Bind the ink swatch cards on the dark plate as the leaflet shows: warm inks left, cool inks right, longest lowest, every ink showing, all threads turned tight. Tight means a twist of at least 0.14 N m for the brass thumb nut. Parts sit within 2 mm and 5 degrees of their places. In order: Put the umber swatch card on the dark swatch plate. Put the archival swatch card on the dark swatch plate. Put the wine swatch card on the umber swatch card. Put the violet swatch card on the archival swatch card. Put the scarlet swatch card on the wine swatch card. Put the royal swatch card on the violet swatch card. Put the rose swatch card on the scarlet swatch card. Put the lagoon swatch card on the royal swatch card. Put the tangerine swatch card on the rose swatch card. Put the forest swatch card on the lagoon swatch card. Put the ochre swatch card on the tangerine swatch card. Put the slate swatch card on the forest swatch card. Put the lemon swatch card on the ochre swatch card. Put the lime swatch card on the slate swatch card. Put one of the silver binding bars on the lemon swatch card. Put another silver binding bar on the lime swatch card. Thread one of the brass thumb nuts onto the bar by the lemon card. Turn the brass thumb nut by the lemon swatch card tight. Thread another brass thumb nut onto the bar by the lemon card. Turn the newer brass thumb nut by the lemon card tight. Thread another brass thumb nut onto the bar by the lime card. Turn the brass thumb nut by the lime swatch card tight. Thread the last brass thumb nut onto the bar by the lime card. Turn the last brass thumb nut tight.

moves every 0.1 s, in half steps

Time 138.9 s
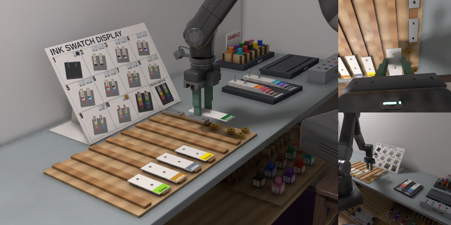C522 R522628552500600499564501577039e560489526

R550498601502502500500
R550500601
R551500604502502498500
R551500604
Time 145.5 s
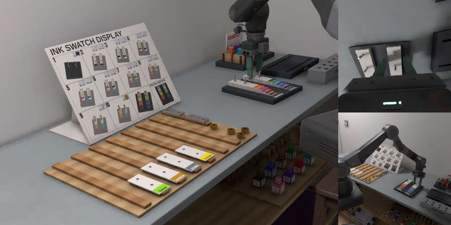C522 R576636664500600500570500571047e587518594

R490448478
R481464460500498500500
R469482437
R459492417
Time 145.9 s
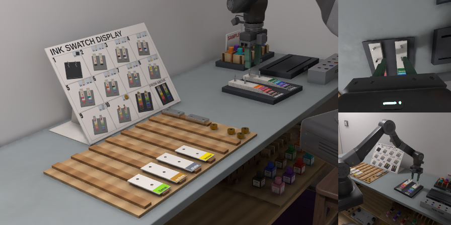C522 R573629659500600500569500572047e586510587

R453498405500498500500
R450498401
R450498401
R450500401
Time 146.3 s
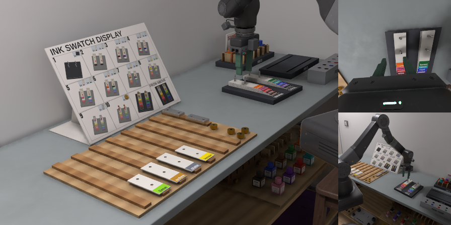C522 R561628636500600500569500573047e580501575

R452500399498498500500
R452498399
R452498401500498500500
R452500401
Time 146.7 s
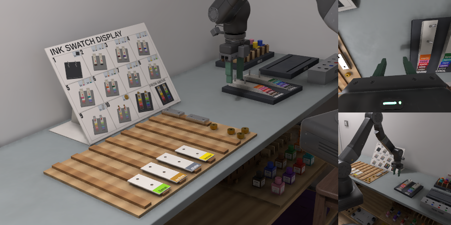C522 R551628617500600500568500573047e573496563

R450498401500498500500
R452498401
R452498401498498502500
R452500401
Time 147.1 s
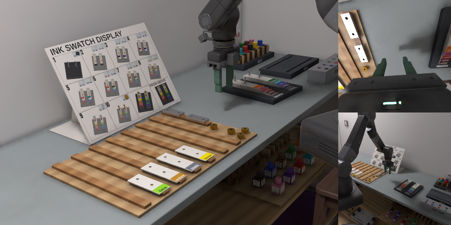C522 R540628596501600501567499574047e567492551

R452498401500498502500
R452498399
R452498401500498500500
R452500401
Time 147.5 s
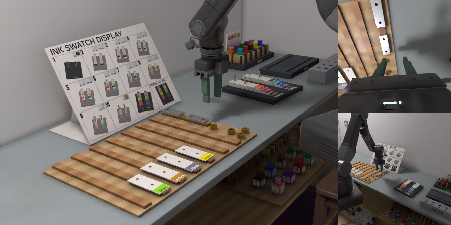C522 R529628574500600501566499575047e562490537

R452498401
R452498401498498502500
R454498402
R454500402
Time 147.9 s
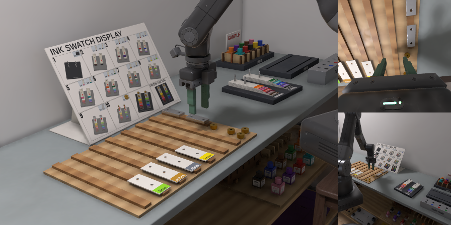C522 R517628550500600500565500576047e557490524

R452500401500498500500
R452498401
R451498403498498502500
R451498403498498502500
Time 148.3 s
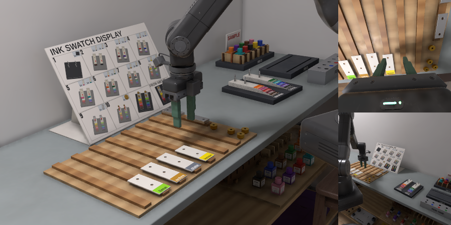C522 R506628529500600501564499576047e554492511

R451500403
R452500401
R455500406498498500500
R458504412
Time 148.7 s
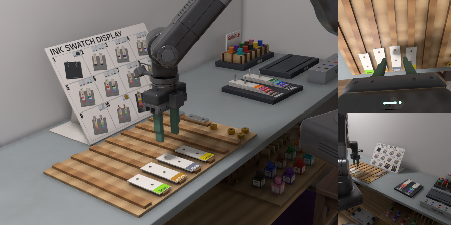C522 R495628508501600500564499577047e550496499

R466520432500498502500
R476536453
R488546475
R498546491
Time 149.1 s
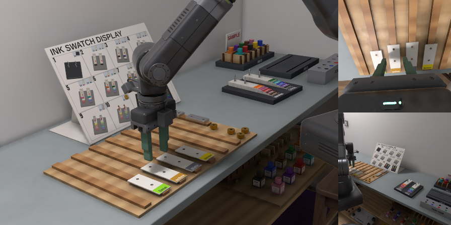C522 R489635497500600501563499578047e544502492

R500534498
R502520500
R502508502
hold
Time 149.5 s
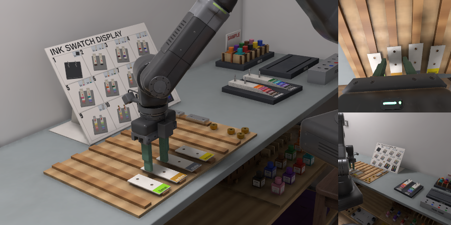C522 R489641497500600500563500578047e542506492

hold
hold
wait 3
R504500503
hold
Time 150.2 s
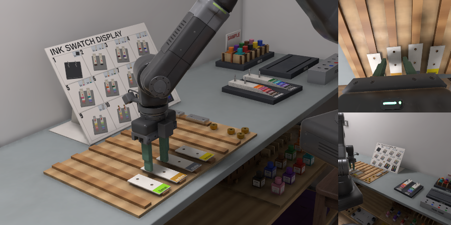C522 R489641497500600500563500578047e542506492

R502498500
hold
hold
R502502500
R502506502
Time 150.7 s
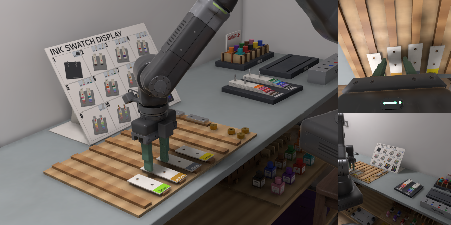C522 R489641497500600500563500578047e541506492

R502512502
R502516500
R502514500
R502508500
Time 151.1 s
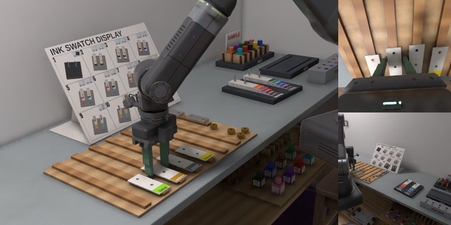C522 R489644497500600500563500578047e540508491

hold
hold
R502498500500500500460
R502498500500500500460
R502498500500500500460
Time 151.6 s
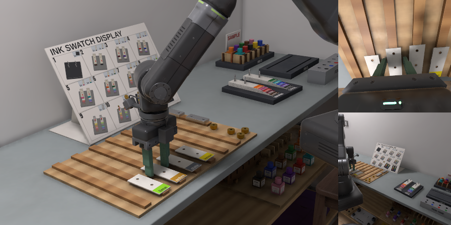C522 R489644497500600500563500578047e540508491

hold
R502500500500500500490
R502500500500500500490
R502498500500500500490
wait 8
R500490500
R502478502
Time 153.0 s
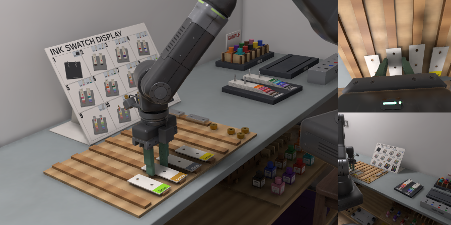C522 R489644497500600500563500578039e540507491

R503456507
R508440514
R516436532
R526444556
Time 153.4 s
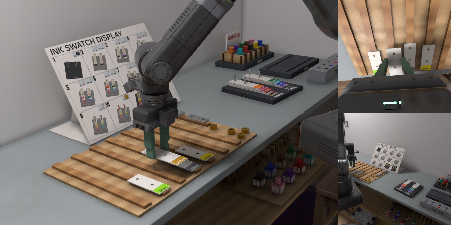C522 R491633500500600500563500578039e547500495

R538466580498502500500
R545486594
R548496601500502500500
R548498601
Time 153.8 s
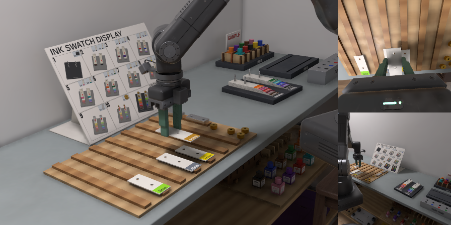C522 R500628519500600499564501577039e552494506

R548498603502502500500
R548500603
R548500603502502498500
R548498601
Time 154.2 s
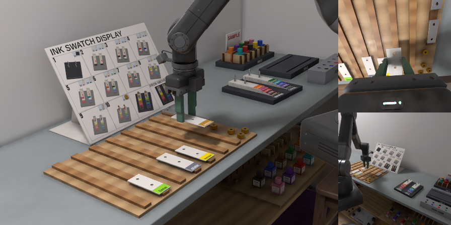C522 R510628542500600500565500576039e555492519

R550498601500502500500
R549498603
R549500603502502500500
R548500601
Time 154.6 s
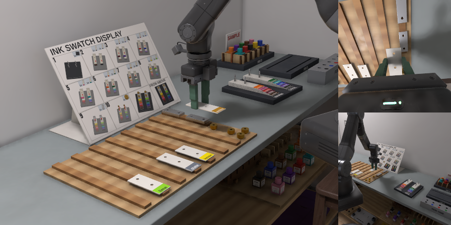C522 R521628564500600499566501575039e559491533

R548498601502502498500
R548498603
R550498601500502500500
R550498601
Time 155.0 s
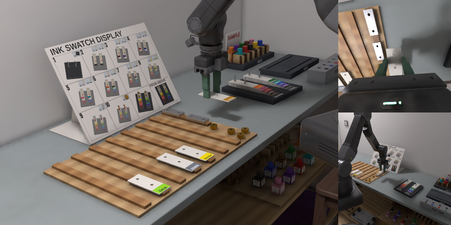C522 R531628586500600499567501574039e564493546

R548498601502502500500
R548500601
R548500601502502500500
R550498601
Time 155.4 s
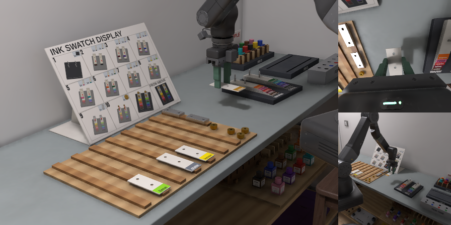C522 R540628605500600500567500574039e569496559

R548498601500502498500
R548498599500502498500
R548500601
R548500599502502500500
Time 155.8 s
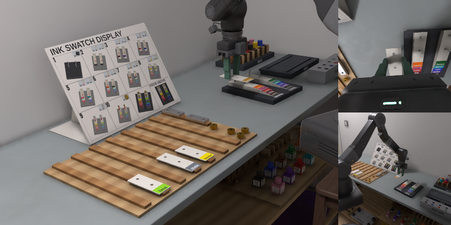C522 R552628630500600499568500573039e575501572

R544502590
R538506577500502500500
R526514554500502500500
R514518531
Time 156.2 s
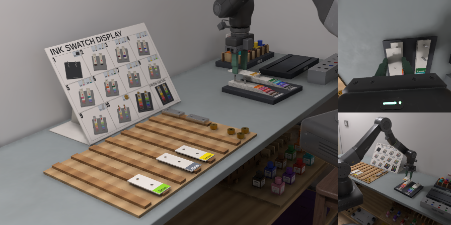C522 R559630646500600499569501572039e579508582

R506516511
R502508502
hold
R500500498
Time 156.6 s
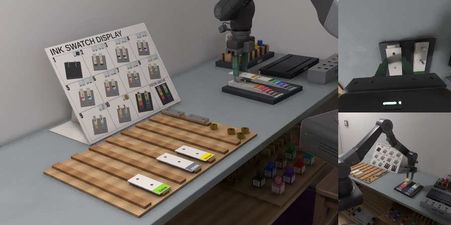C522 R560633649500600500570500572039e579510584

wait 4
R501498496
hold
hold
hold
R500500498
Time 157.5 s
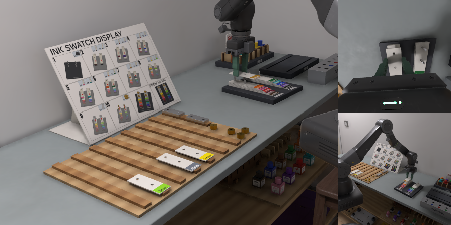C522 R560633648500600500570500572039e579510584

R500504498
R500510498
R500514498
R502514498
